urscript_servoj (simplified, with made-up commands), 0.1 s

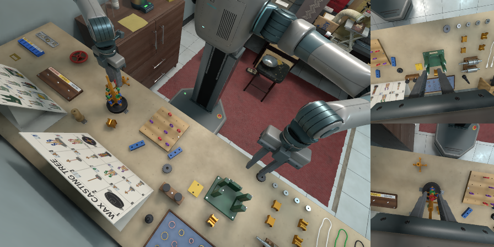R joints 88 45 -86 110 -93 92 -115, 591 -230 1011, 3 0 -100, 0 100 0, 35. L joints 108 70 -96 108 -91 86 -143, 605 455 1120, 26 0 -97, 0 100 0, 35. Torso joints 758. Base. Camera 906 287 1696, -44 -18 -88, -58 81 12
right: servoj([1.5274, 0.7903, -1.5037, 1.9277, -1.6305, 1.5979, -2.0057])
right: rq_move(185)
left: servoj([1.8838, 1.2265, -1.6833, 1.8818, -1.5841, 1.4946, -2.4886])
left: rq_move(186)
set_torso([0.758])
set_base([0.000, 0.000, 0.0000])

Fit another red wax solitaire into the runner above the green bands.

right: servoj([1.5326, 0.7966, -1.5005, 1.9480, -1.6239, 1.6039, -1.9920])
set_base([0.000, 0.000, -0.0002])
